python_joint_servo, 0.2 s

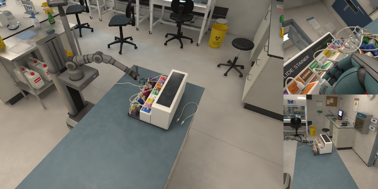R joints -30 69 -12 54 71 -50 43, 757 169 985, 96 27 -1, 27 -96 3, 8, tips 13 28 104, 20 49 105, 5 49 105. Torso joints 525. Base. Camera 1252 -817 1977, -34 60 -72, 87 48 -1
arm.servo_j([-0.528, 1.211, -0.211, 0.939, 1.231, -0.879, 0.750])
arm.gripper.move(0.008)
arm.move_thumb(0.013, 0.028, 0.104)
arm.move_index(0.020, 0.049, 0.105)
arm.move_middle(0.005, 0.049, 0.105)
torso.move(0.525)
base.move(0.000, 0.000, 0.000)

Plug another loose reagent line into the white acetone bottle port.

arm.servo_j([-0.526, 1.231, -0.211, 0.928, 1.226, -0.882, 0.763])
arm.gripper.move(0.000)
arm.move_thumb(0.014, 0.044, 0.098)
arm.move_index(0.018, 0.041, 0.103)
arm.move_middle(0.005, 0.041, 0.101)
